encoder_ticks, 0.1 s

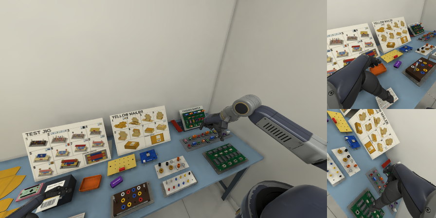R joints 92 89 -74 105 90 -73 -10, 424 -408 307, -3 -18 -98, 94 34 -9, 72, tips 15 -12 123, 15 105 124, 6 44 74, -10 40 66, -21 39 60. L joints 100 38 -77 95 90 -77 -27, 412 302 148, 0 -56 -83, -94 29 -19, 96, tips 15 12 123, 21 -106 124, 4 -106 125, -13 -107 122, -28 -104 102. Torso joints 651. Base. Camera 117 -32 715, 80 -30 -53, -35 -94 0
3094,3065,1209,3240,3070,1216,1935,72,15,-12,123,15,105,124,6,44,74,-10,40,66,-21,39,60,3185,2483,1177,3123,3066,1173,1740,96,15,12,123,21,-106,124,4,-106,125,-13,-107,122,-28,-104,102,651,0,0,2048

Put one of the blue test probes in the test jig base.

3085,3039,1082,3319,3044,1336,1922,71,15,-12,123,15,106,124,6,43,75,-10,40,66,-21,39,60,3187,2480,1175,3121,3065,1173,1736,96,15,12,123,21,-106,124,4,-106,125,-13,-107,122,-28,-104,102,653,0,0,2048
